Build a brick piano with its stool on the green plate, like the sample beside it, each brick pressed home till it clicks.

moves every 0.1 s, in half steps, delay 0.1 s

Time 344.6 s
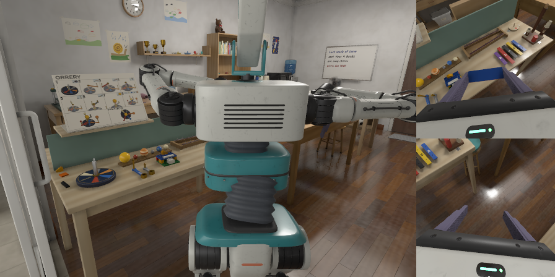C518 R633587538509587549598500482106e671535445 L507571554487571570598500519095e443513517

B549498458
B539499466
B526499477
B512499489
R498498499 L498498496 B503500501
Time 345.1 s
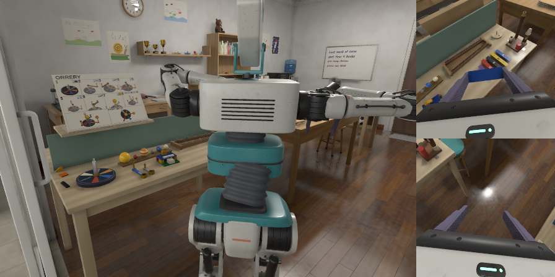C518 R646587545514587547596500471106e673535448 L523571575494571570600500508095e454513546

L497498498 B501500512
B503500523
L499500502 B507500534
R499500502 B509501543
L497500501 B511501552
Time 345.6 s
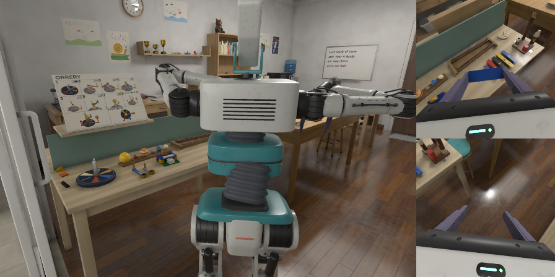C518 R636587558509587549598500481106e673535464 L511570575487570570598500518095e445513539

B513501560
R499500502 B514500566
B514501571
L498500499 B515501575
B515501578
